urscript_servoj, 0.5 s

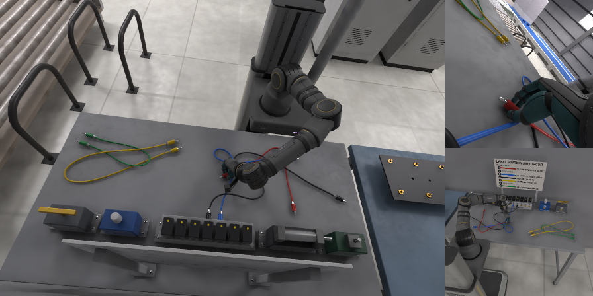R joints -28 72 -72 85 34 82 111, 423 -195 16, 2 -4 -100, -90 -43 0, 14, tips 13 26 105, 20 52 105, 5 52 106. Torso joints 537. Base. Camera 804 -277 825, -52 6 -85, -7 99 11
servoj([-0.4832, 1.2650, -1.2534, 1.4913, 0.5854, 1.4395, 1.9381])
rq_move(212)
set_thumb([0.013, 0.026, 0.105])
set_index([0.020, 0.052, 0.105])
set_middle([0.005, 0.052, 0.106])
set_torso([0.537])
set_base([0.000, 0.000, 0.0000])

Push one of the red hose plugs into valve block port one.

servoj([-0.4803, 1.2664, -1.2524, 1.4877, 0.5858, 1.4399, 1.9386])
rq_move(255)
set_thumb([0.014, 0.044, 0.099])
set_index([0.019, 0.043, 0.103])
set_middle([0.005, 0.042, 0.102])
